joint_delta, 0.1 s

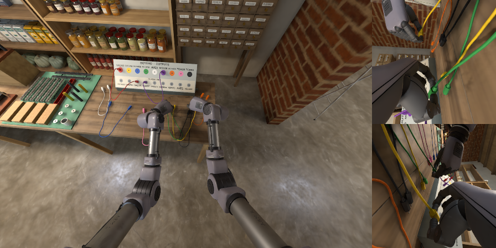R joints 30 -14 78 28 -59 -100, 695 -56 893, 74 1 -67, 10 99 13, 2, tips 15 33 108, 22 57 109, 5 45 62, -12 43 56, -28 41 51. L joints 24 -11 81 20 -49 -88, 692 131 867, 72 19 -67, -37 92 -14, 1, tips 14 -34 108, 22 -57 109, 5 -45 62, -12 -42 56, -28 -40 51. Torso joints 444. Base. Head 0 63. Camera 223 0 1538, 45 0 -89, 0 -100 0

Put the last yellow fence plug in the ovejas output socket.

R500500500500500500498t502507498i500491495m500499501r500500500l500500499 L522485474551469429499t503491496i499508496m500500500r500499500l500500500 B500500500
